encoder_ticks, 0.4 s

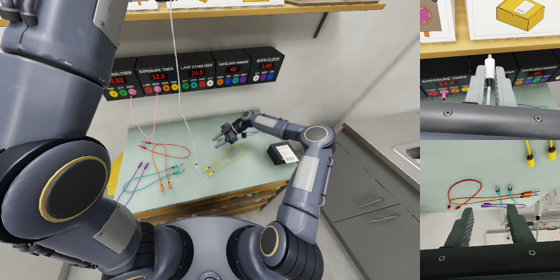R joints 22 65 40 71 -5 63 82, 545 -32 125, -20 76 -62, -97 -26 0, 43. L joints -72 27 -61 43 -10 64 13, 551 97 708, 90 -1 -43, -1 -100 0, 12. Torso joints 571. Base. Head 0 50. Camera 50 -1 740, 64 0 -77, 0 -100 0
2295,2782,2503,2860,1986,2766,2984,43,1230,2358,1351,2537,1933,2782,2198,12,571,0,0,2048,2048,2616

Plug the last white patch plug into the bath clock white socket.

2295,2782,2503,2861,1986,2766,2984,43,1264,2373,1367,2478,1952,2816,2186,0,571,0,0,2048,2048,2616
